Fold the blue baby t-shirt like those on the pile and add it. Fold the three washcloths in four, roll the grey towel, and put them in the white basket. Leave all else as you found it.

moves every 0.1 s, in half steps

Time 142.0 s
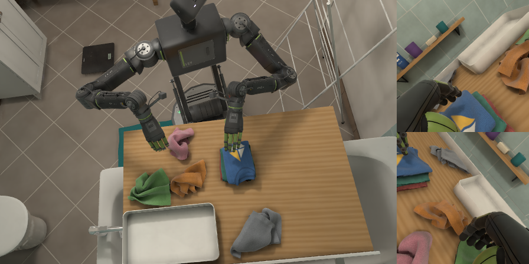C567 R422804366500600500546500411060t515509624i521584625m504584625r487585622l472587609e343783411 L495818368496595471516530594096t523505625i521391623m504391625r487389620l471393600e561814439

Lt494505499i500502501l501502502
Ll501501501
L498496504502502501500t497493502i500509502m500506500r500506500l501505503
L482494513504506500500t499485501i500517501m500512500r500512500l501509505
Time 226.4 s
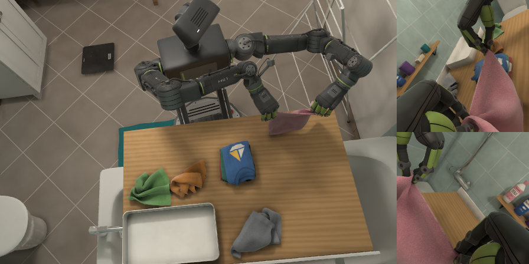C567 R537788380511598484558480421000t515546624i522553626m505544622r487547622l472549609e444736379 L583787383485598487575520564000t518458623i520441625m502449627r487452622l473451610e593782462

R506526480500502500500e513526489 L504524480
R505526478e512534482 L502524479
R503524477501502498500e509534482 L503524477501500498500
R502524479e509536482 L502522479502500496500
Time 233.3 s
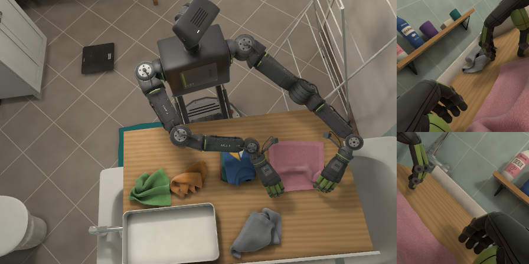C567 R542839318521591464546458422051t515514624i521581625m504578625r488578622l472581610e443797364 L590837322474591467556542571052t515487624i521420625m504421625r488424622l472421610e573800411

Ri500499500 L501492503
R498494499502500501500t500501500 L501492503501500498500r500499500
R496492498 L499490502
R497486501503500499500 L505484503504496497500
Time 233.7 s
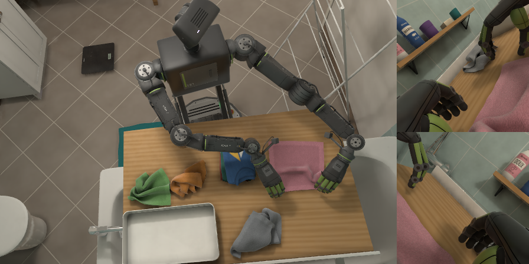C567 R542839317520591465547459421050t515514624i521580625m504579625r488580622l472582609e444796364 L591837321475591468557541572051t515486624i521420626m504421625r488420622l473418609e572798409

R498480504504500502500 L511476506504492497500
R497476505504500502500 L515474510502490496500
R497476505504500502500 L515476510504490497500
R497476505504500502500 L514474508504490497500
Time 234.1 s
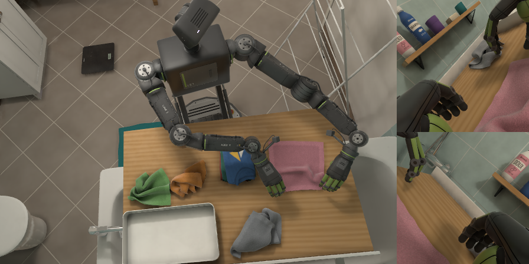C567 R542834318519592467547462420050t515514624i521580625m504579625r488580622l472582609e444794364 L595832322478593469552538576051t515486624i521420626m504421625r488420622l473418609e575797413

R496476503504500502500 L513474505504490497500
R496476503505500503500 L515474506504490497500
R499476506505500503500 L513472509505488496500
R501472523509502505500 L503470520507486495500e528498545
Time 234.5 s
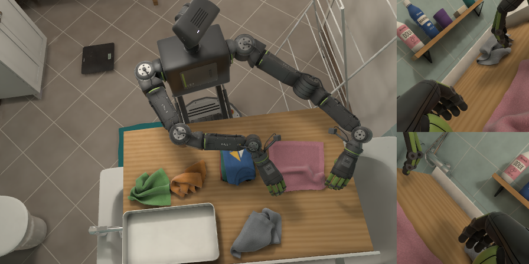C567 R542830318517594471548466419050t515514624i521580625m504579625r488580622l472582609e444791364 L599827323483594471547534582051t515486624i521420626m504421625r488420622l473418609e578796416

R502468542512506507500 L492470532509482496500
R504464552512506507500e522470510 L484468539511480497500
R503464549514506508500e526460512 L482466538512482495500
R502466547514506508500e529456513 L481466535512482495500
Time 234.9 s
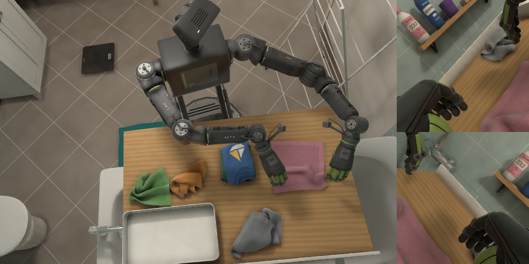C567 R543823329511597479546476414050t515514624i521580625m504579625r488580622l472582609e448785365 L597821331490597477536525590051t515486624i521420626m504421625r488420622l473418609e586795431

R502468547514506508500e526464514 L482468533512480495500
R504466548514506508500 L484468534512480495500
R503468545515506506500e528458520 L486468534511482497500
R500482530509504505500 L490480522505490498500
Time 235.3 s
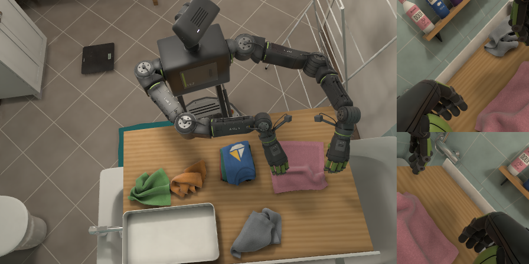C567 R544817339505599490543489410050t515514624i521580625m504579625r488580622l472582609e453776368 L594815338497599484522516596051t515486624i521420626m504421625r488420622l473418609e589790439

R497490510
hold
hold
hold
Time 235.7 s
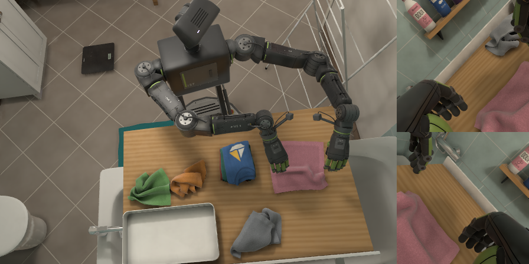C567 R544816340504599491542490410050t515514624i521580625m504579625r488580622l472582609e454775369 L594814339497599485521515596051t515486624i521420626m504421625r488420622l473418609e590790440

hold
hold
L498496504
hold
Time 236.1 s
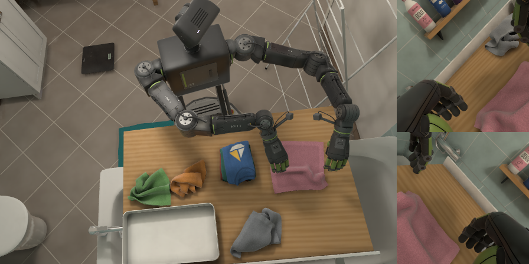C567 R544816340504599490542490410050t515514624i521580625m504579625r488580622l472582609e454775369 L594814339497599485521516596051t515486624i521420626m504421625r488420622l473418609e590790440

hold
L499518490505490498500
L497540480510478499500
L495548475509474500500
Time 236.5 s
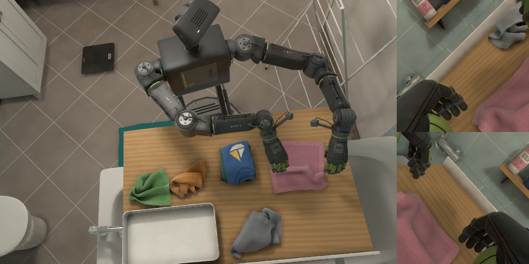C567 R544816340504599490542490410050t515514624i521580625m504579625r488580622l472582609e454775369 L594819337498599489514512598051t515486624i521420626m504421625r488420622l473418609e589791438

L497548476509476500500
L498548478510476499500
L498548478510476499500
L498548478510476499500
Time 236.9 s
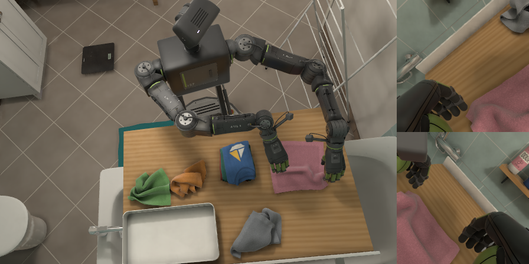C567 R544816340504599490542490410050t515514624i521580625m504579625r488580622l472582609e454775369 L595830332499600496495504600051t515486624i521420626m504421625r488420622l473418609e587794432

L498544478508476498500
L498530487505486498500
L496518498
L496512503
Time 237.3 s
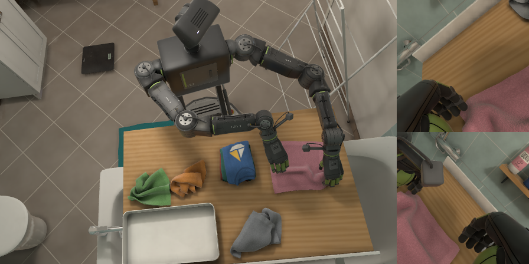C567 R544816340504599491542490410050t515514624i521580625m504579625r488580622l472582609e454775369 L595838329500600501484499599051t515486624i521420626m504421625r488420622l473418609e584796428

L498510504
L497510501
L497512501
L497512501
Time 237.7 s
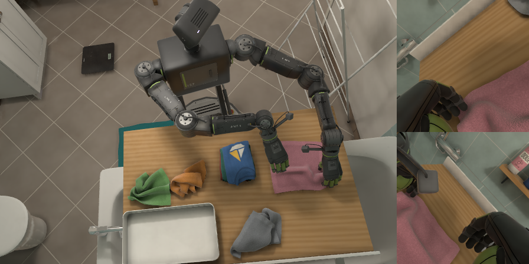C567 R544816340504599490542490410050t515514624i521580625m504579625r488580622l472582609e454775369 L595841329500600501484500599051t515486624i521420626m504421625r488420622l473418609e584798428

L498510504
L496504503
hold
Li500501500
hold
L499502502t501506500i500494499m500493500r500494500l500494500
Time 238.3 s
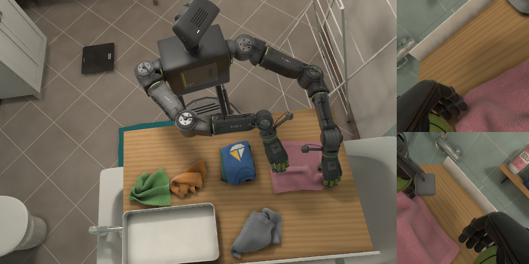C567 R544816340504599490542490410050t515514624i521580625m504579625r488580622l472582609e454775369 L595842329500600500484500599051t515486624i521420626m504421625r488420622l473418609e584798428

L498502499t501520500i500480499m500479500r500482500l500488498
L499502497t501528498i500473498m500471499r500480500l500485496
L498502495t501526496i500476497m500474498r500486499
L498502495t500516495i500486496m500483497r500494499l500493497
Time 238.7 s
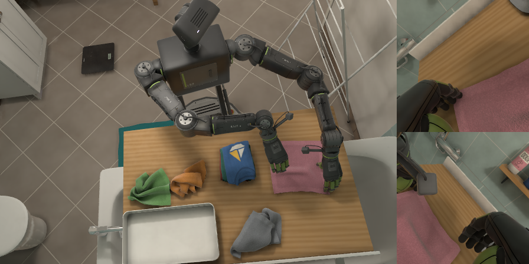C567 R544816340504599490542490410050t515514624i521580625m504579625r488580622l472582609e454775369 L595843328500600500484500599096t516514622i521392623m504392624r488400622l472402606e583798427

L498500495500500500500t500507497i500497499l500496498
L498498495t499495502i500506502m500497499
L498498495t499491503i500509503m500501500
L497498496t500491503i500508503m500504501
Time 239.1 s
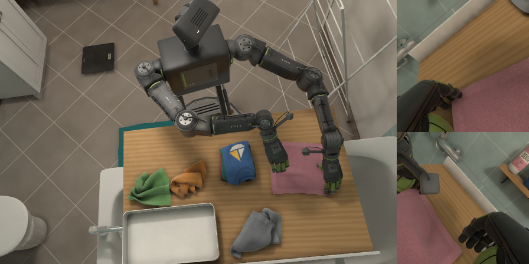C567 R544816340504599490542490410050t515514624i521580625m504579625r488580622l472582609e454775369 L595843326500600500484500599096t515512623i521395624m504389623r488399621l472399604e583798425

L497498496t500494502i500507503m500505502
L498498495t500496501i500506502m500506502
L498500495t500496501i500505501m500506501e496492491
L497502496t500493502i500501501m500503501r500503500l500502501e496496491
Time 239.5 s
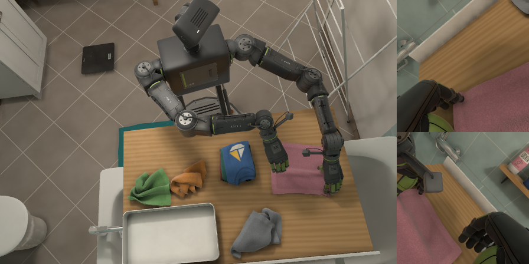C567 R544816340504599490542490410050t515514624i521580625m504579625r488580622l472582609e454774369 L595842325500600499484501599093t515507624i521402627m504396625r488399621l472399604e582797424

L499502497t500487503i500503501m500503501l500503501e495500493
R498498504 L499502497t501482502i500505501m500504501
L499502497t501485502i500504501
L497504496t501490500i500504500
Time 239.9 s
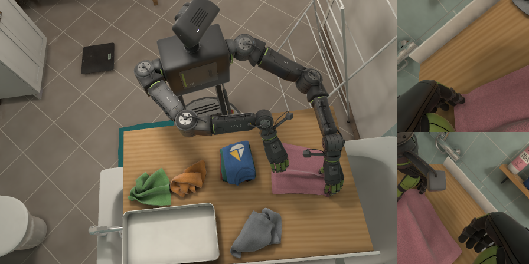C567 R544816340504599490542490410050t515514624i521580625m504579625r488580622l472582609e454774369 L596842324500600500484500599076t515493627i521405627m504399626r488401621l472402605e581797422

Lt500497500i500502500r500502500l500500501
L497504501t500502499i500499499l500501501
Lt500505499i500498499m500499500r500502500
Lt500506499i500497499l500502501
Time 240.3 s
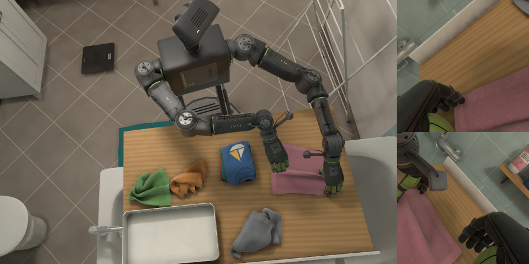C567 R544816340504599490542490410050t515514624i521580625m504579625r488580622l472582609e454774369 L596842323500600500484500599076t515494626i521405626m504401626r488403621l472403606e581797422

Li500498499r500502500l500502501
L498504504t500505499
Lt500504499i500499500
Lr500501500
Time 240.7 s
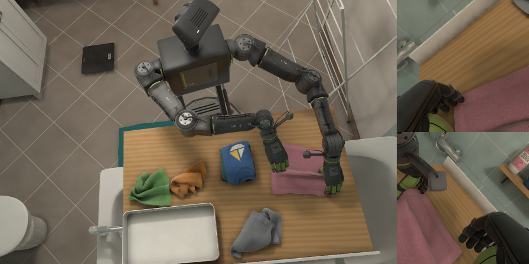C567 R544816340504599490542490410050t515514624i521580625m504579625r488580622l472582609e454774369 L596842323500600500484500599082t515499625i521403626m504400626r488405621l472404607e581797422

R497498501 Ll500501500
L498500504t500502500
L497484505
L498464508
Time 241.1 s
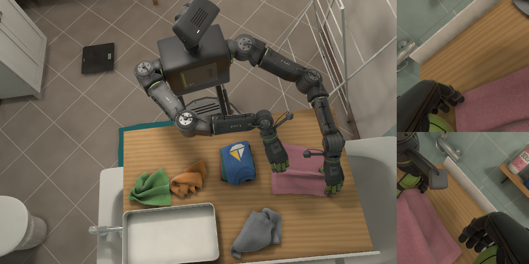C567 R544816340504599490542490410050t515514624i521580625m504579625r488580622l472582609e454774369 L596840324500600500484500599085t515501625i521403626m504400626r488405621l472405607e581797422

L498452508
L496452507t500506499i500496499m500499499r500493500l500496498
L497468505
hold
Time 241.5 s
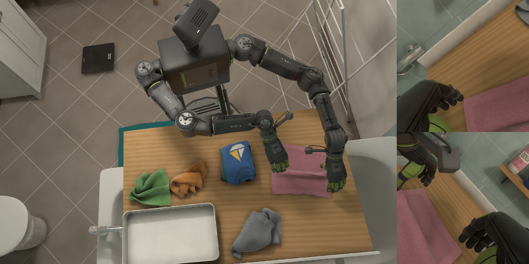C567 R544816340504599490542490410050t515514624i521580625m504579625r488580622l472582609e454774369 L596833325500600500484500599092t514506624i521399625m504399625r488399621l472402605e582794423

hold
hold
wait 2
R493498501 L492496498 B500500501
R486498497501502498500 L485496494 B501501504
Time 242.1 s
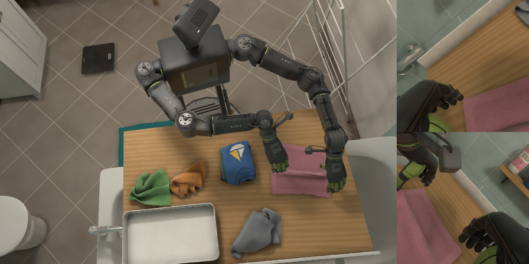C567 R544816340504599490542490410050t515514624i521580625m504579625r488580622l472582609e453774369 L595833324500600500484500599093t514507624i521399625m504399625r488399621l472401605e582794423

R477498492501504498500 L477498488500502500500 B501503507
R470498488500504500500 L468498480500506500500 B501505511
R464498487500506500500 L459498475500506500500 B502506514
R457496483500508500500 L452496474500506500500 B503507517
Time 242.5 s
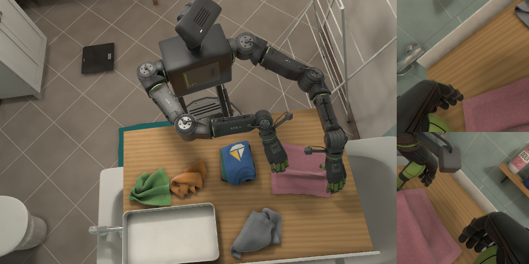C567 R544816340505599491542490410050t515514624i521580625m504579625r488580622l472582609e453775365 L595833324500600500484500599093t514507624i521399625m504399625r488399621l472401605e583794422

R450496480500508500500 L445498468500508500500 B503508519
R445498479500508500500 L442498464500508500500 B503508520
R445498479500508500500 L439496465500508500500 B503509521
R443498479500508500500e460496478 L438496464498510499500 B503509521
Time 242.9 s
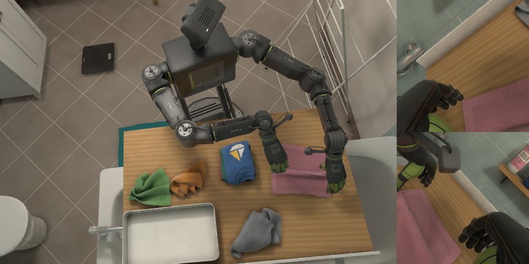C567 R544816339505599491542489410050t515514624i521580625m504579625r488580622l472582609e454775359 L595833324500600501484499599093t514507624i521399625m504399625r488399621l472401605e584795422

R447498480502508501500e465494481 L441496466498510499500 B503508520
R450498482502508501500e464498483 L445496468500508500500 B502508519
R452498483500508500500 L448496470500506500500 B502507518
R460496485499506502500 L456498476500506500500 B502506515
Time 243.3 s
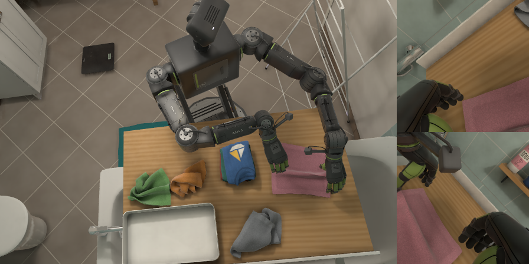C567 R544816340504599491541490410050t515514624i521580625m504579625r488580622l472582609e454775354 L595833324500600500484500599093t514507624i521399625m504399625r488399621l472401605e585795422

R468496487500504500500 L465498481 B502505512
R477498492500504500500 L474498486500504500500 B501504508
R486498497 L486496492 B501502505
R493498501 L494494499
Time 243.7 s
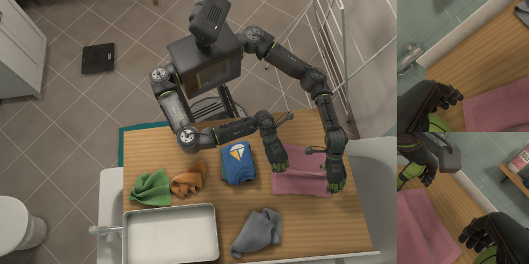C567 R544816340504599491542490410050t515514624i521580625m504579625r488580622l472582609e455775352 L596833324500600501484499599093t514507624i521399625m504399625r488399621l472401605e585795422

hold
hold
hold
hold
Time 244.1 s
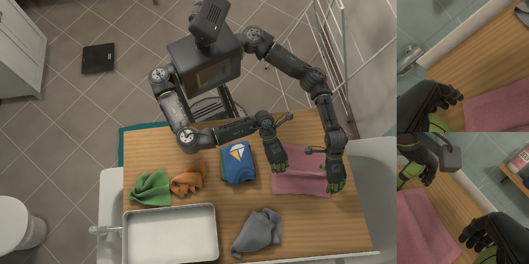C567 R544816340504600491541490410050t515514624i521580625m504579625r488580622l472582609e455775352 L595833324500600500485500599093t514507624i521399625m504399625r488399621l472401605e585794422

R502508501502512501500t500498500i500502500m500503500r500503500l500503500 L501494507500508500500t501496500i500504500m500504500r500504500l500506503
R504518500504524500500 L502490513500514500500t501486500i500513500m500513500r500513500l500514504
R506524501504528500500t500498500 L503488515500516500500i500513500m500513500r500513500
R506524501504528500500 L500488516498516499500t500487500i500512500m500513500r500513500
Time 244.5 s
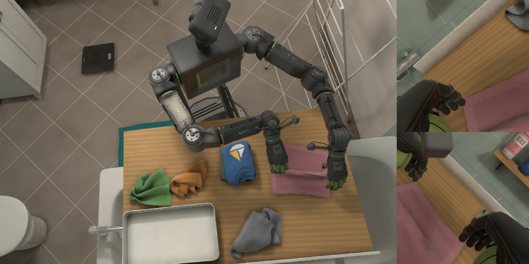C567 R545820340502600493525493404054t515512624i521581625m504582625r488582622l472584609e460777354 L596831326500600500494500600068t516494624i521412625m504411625r488411621l472415609e586794424

R504522500504528500500 L500488516498518499500t500494500i500503500m500502500r500506500l500500501
R504522502504530500500 L501488514500518500500t500482499i500509500m500505500r500505500l500501500
R506522501504528500500 L501488514500516500500t500496500i500502500m500501500
R506522501504528500500 L501488514500516500500t501483498i500510500m500507500
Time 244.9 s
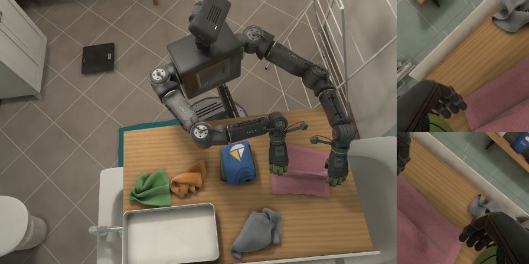C567 R547826340501600497504497400055t515512624i521582625m504582625r488582622l472584609e467780358 L597829329500600500508500600050t515482624i521419625m504416625r488417621l472416609e588794426

R504522500506528501500 L503488515500516500500t500507500i500499500m500503500
R504520500504526500500 L501488514500516500500
R502512501503516499500 L500492509500510500500m500499500
hold
